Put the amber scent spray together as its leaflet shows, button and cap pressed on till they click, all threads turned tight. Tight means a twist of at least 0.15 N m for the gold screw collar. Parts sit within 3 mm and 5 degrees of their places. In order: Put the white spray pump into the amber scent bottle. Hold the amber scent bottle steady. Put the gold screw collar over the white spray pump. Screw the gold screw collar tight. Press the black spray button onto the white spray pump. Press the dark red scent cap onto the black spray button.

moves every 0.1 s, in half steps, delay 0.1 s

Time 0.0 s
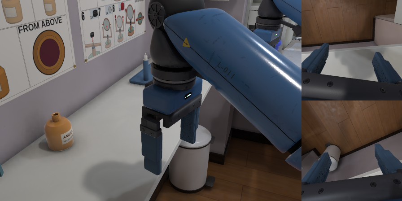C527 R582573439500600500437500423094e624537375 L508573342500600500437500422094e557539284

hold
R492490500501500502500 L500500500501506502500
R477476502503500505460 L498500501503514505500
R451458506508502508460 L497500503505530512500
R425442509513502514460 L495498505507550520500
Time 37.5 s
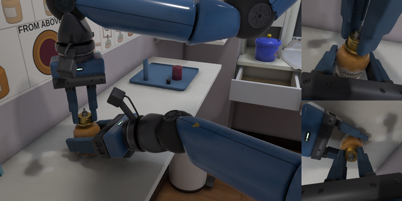C527 R465571370500600500400500496026e544519377 L460583371413530539541500591060e555544286

R500502500500614500500
R500502500500616500500
R500502500500612500500
R500502500500588500500
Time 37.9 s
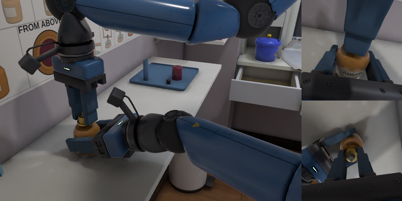C527 R465571370500600500434500575026e544519377 L460583371413529539541500591060e555544286

R500502500500558500500
R500502500500530500500
R500502500500510500500
hold
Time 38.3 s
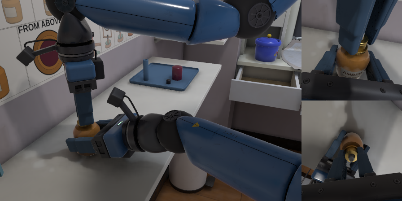C527 R465571370500600500467500594026e544519377 L460583371413529539541500591060e555544286

hold
R500502500500498500510
hold
hold
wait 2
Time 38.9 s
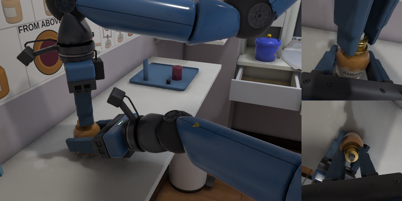C527 R465572370500600500467500594036e544519377 L460583371413529539541500591060e555544285

hold
R500498500500484500500
R500498500500454500500
R500498500500424500500
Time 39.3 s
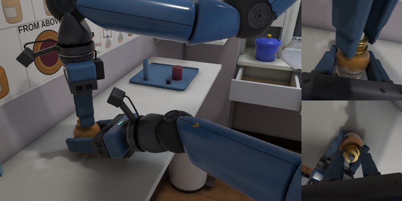C527 R465572370500600500451500587036e544519377 L460583371413529539541500591060e555544285

R500498500500402500500
R500500500500390500500
R500500500500386500500
R500500500500386500500
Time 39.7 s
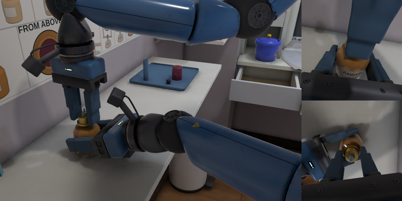C527 R465572370500600500403500525036e544519377 L460583371413529539541500591060e555544285

R500500500500386500500
R501500498500384500500
R501498498500384500500
R500498500500386500500
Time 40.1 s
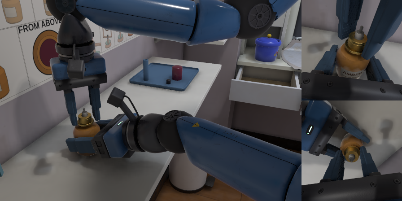C527 R465572370500600500420500440036e544519377 L460583371413529539541500591060e555544285

R500500500500386500500
R500500500500386500500
R500500500501386498500
R500500500501386498500
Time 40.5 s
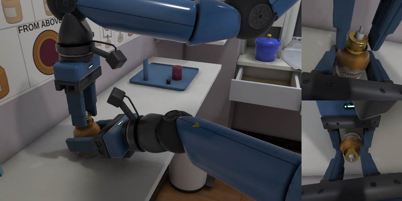C527 R465572370500600500495500400036e544519377 L460583371413529539541500591060e555544285

R500498500500386500500
R500498500499384502500
R502500501500384500500
R502500501500386500500
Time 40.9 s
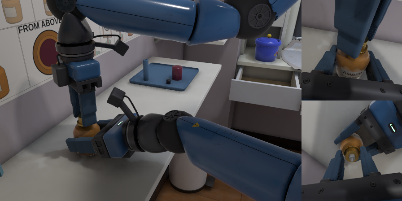C527 R465572370500600500575500434036e544519377 L460583371413529539541500591060e555544285

R500500500500386500500
R500500500500386500500
R500498500500386500500
R500498500500392500500
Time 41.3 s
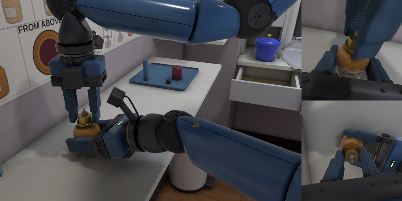C527 R465572370500600499599500516036e544519378 L460583371413529539541500591060e555544285

R500500500500400500500
R501500498500426500500
R501500498499466502500
R500500500499490502464
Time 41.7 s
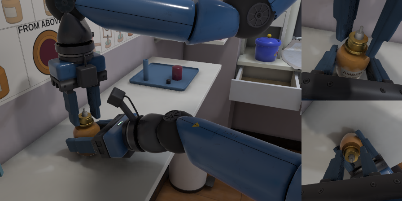C527 R465572370500600499577500564036e544519377 L460583371413529539541500591060e555544285

hold
hold
hold
hold
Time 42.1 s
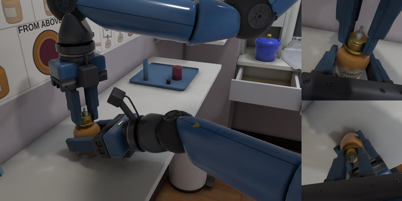C527 R465572370500600499576501565026e544519378 L460583371413529539541500591060e555544285

hold
R500498500500518500500
R500498500500546500500
R500498500500574500500
R500500500501598498500
